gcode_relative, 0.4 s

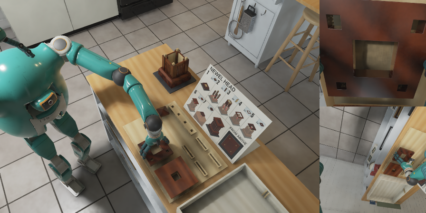R 209 -54 566, 26 0 -96, 0 100 0, 126, tips 0 -75 146, 12 74 147, -12 74 147. L 640 183 42, 0 1 -100, 40 92 1, 126, tips 0 75 145, 12 -70 147, -12 -70 147. Base. Camera 1005 -289 1194, -35 49 -80, 82 57 0

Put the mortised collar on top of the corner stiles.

T2 G91 G1 X-23.8 Y56.8 Z58.3 A0.0 B0.0 C0.0 S112.2
